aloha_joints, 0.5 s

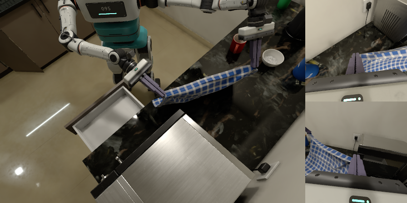R joints 88 -11 -81 57 -130 28 35, 635 303 1176, 59 76 -28, 79 -62 0, 2. L joints 74 78 -31 62 -110 89 -9, 489 713 1178, 58 15 -80, 28 -96 1, 2. Torso joints 398. Camera 1028 339 1900, -44 -9 -89, -4 100 -9
[1.299, 1.364, -0.544, 1.074, -1.925, 1.561, -0.150, 0.02, 1.539, -0.200, -1.415, 0.988, -2.272, 0.484, 0.608, 0.02, 0.398]

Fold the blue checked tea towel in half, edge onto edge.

[1.421, 1.268, -0.551, 0.961, -2.035, 1.575, -0.232, 0.00, 1.560, -0.212, -1.405, 0.957, -2.257, 0.488, 0.597, 0.00, 0.399]
